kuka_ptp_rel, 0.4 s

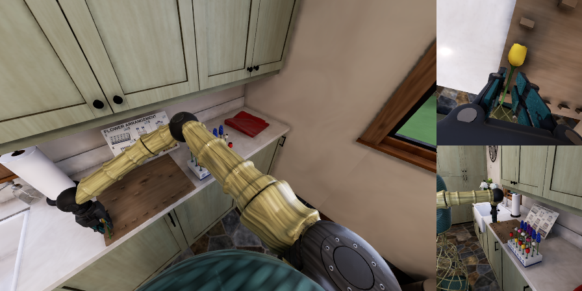R joints 93 0 67 89 93 67 81, 644 251 50, 0 -1 -100, 13 -99 1, 22. Torso joints 832. Base. Camera 123 -45 770, 65 -41 -64, -53 -85 0

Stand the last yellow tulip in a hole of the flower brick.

PTP_REL {A1 -0.81, A2 -0.27, A3 -0.68, A4 -0.57, A5 -0.60, A6 -0.70, A7 -0.03}
